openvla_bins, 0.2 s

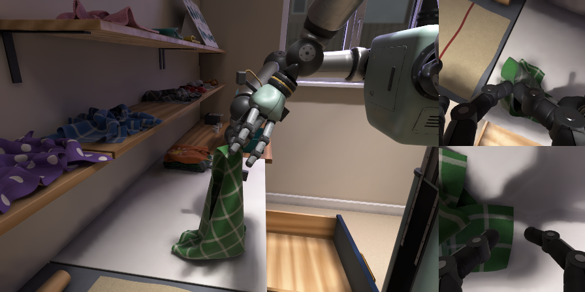R 6 186 822, -20 92 33, 12 -31 94, 26, tips 0 -22 145, 23 102 129, 0 21 146, -23 103 129. L 34 -8 582, -63 76 15, -18 -33 93, 0, tips 0 10 145, 23 -78 145, 0 -6 148, -23 -77 145. Base. Camera 1268, 2 -95 -32

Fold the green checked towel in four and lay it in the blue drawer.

123 141 122 127 136 125 53 128 128 128 128 128 128 128 128 128 128 128 128 127 129 127 128 128 128 0 128 128 128 128 128 128 128 128 128 128 128 128 128 128 128
